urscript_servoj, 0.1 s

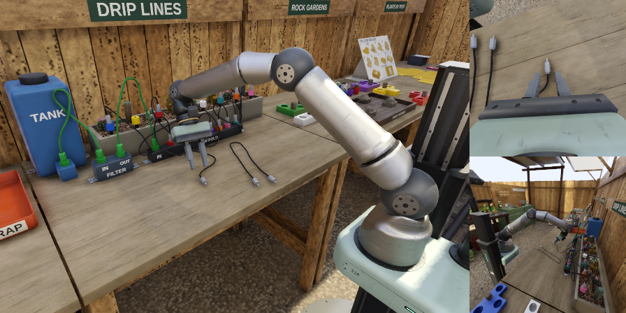R joints 72 47 0 67 17 95 28, 269 -494 49, 13 54 -83, 97 -23 0, 29. Torso joints 382. Camera 695 148 495, -58 -66 -48, -75 66 2
servoj([1.2541, 0.8116, -0.0023, 1.1779, 0.2957, 1.6632, 0.4967])
rq_move(187)
set_torso([0.382])

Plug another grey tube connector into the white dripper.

servoj([1.2626, 0.8290, 0.0115, 1.2304, 0.3346, 1.6662, 0.4963])
